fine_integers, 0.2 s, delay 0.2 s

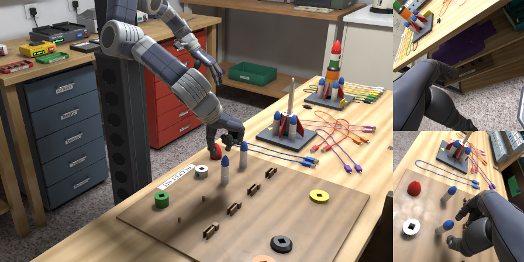R 426 -379 920, -6 4 -100, 50 87 0, 18, tips 15 24 124, 15 70 125, 6 44 74, -10 40 66, -21 39 59. L 125 254 856, 0 0 -100, -100 0 0, 96, tips 15 12 123, 21 -106 124, 4 -106 125, -13 -107 122, -28 -104 102. Base. Camera 724 -1224 1428, -36 82 -45, 92 39 -1
42633,-37878,92014,-7887,-29697,-343,1828,1550,2354,12441,1549,7004,12547,614,4359,7428,-1010,4011,6587,-2144,3935,5950,12503,25407,85623,-22164,22255,50,9600,1506,1200,12308,2111,-10567,12423,401,-10620,12530,-1255,-10689,12155,-2816,-10437,10222,0,0,0

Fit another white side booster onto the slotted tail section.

42997,-37096,91212,-7898,-29686,-335,1815,1562,2343,12443,1540,6977,12542,630,4339,7391,-1016,4011,6568,-2120,3938,5956,12481,25348,85640,-22165,22256,46,9600,1502,1198,12309,2112,-10566,12424,401,-10620,12530,-1257,-10690,12154,-2817,-10436,10223,0,-6,-1
